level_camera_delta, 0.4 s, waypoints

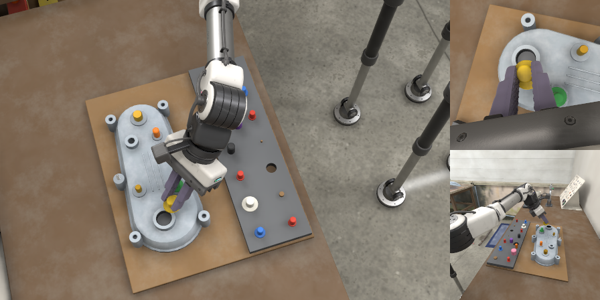R -109 1030 375, -42 81 -41, -70 0 72, 16. Base. Camera 1134, -1 91 42, 100 1 0

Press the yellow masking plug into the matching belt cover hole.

R485507486500500500484 B500500500
